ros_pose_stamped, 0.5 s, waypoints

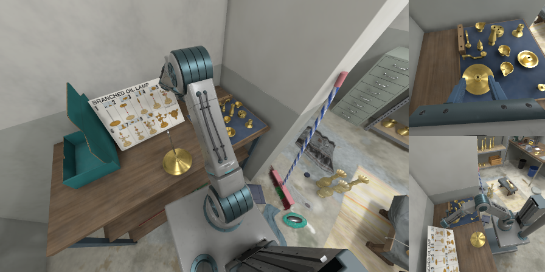R 622 -125 160, 4 -66 -75, -100 -6 0, 46. Base. Head -25 52. Camera -8 119 678, 56 -26 -79, -42 -91 0
pose: {position: {x: 0.6224, y: -0.1253, z: 0.1602}, orientation: {x: 0.679, y: -0.643, z: 0.259, w: 0.243}}
gripper: {position: 0.0461}
base: {forward: 0.0000, left: 0.0000, turn_left: 0.000}
head: {pan: -0.434, tilt: 0.907}

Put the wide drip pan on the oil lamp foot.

pose: {position: {x: 0.6276, y: -0.1356, z: 0.0780}, orientation: {x: 0.643, y: -0.680, z: 0.244, w: 0.253}}
base: {forward: 0.0001, left: 0.0000, turn_left: 0.000}
